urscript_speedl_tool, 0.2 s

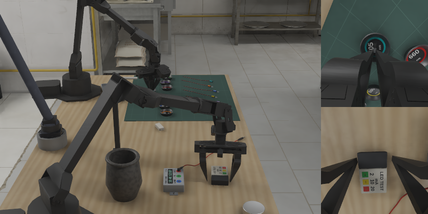R 164 706 1061, -3 97 -23, -100 -1 8, 66. L -48 704 1756, -4 100 6, 83 0 56, 4. Camera 720, -1 41 91, 100 1 0

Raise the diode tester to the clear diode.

speedl(in_tool([0.003, 0.003, 0.003, -0.01, -0.65, 0.01]), a=5) # right
rq_move(1) # right
speedl(in_tool([0.000, 0.000, 0.000, 0.00, 0.00, 0.00]), a=5) # left
rq_move(255) # left
